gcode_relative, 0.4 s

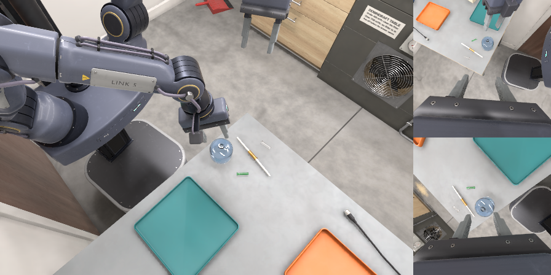R 496 78 143, 23 14 -96, -72 -65 -26, 49. L 459 312 253, 19 -47 -86, -97 -23 -9, 60. Camera 690 -184 747, -30 36 -88, 79 61 -2

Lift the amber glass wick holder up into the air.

T1 G91 G1 X24.0 Y48.0 Z-11.2 A-10.0 B-1.8 C13.2 S39.0
T2 G91 G1 X0.0 Y0.1 Z0.0
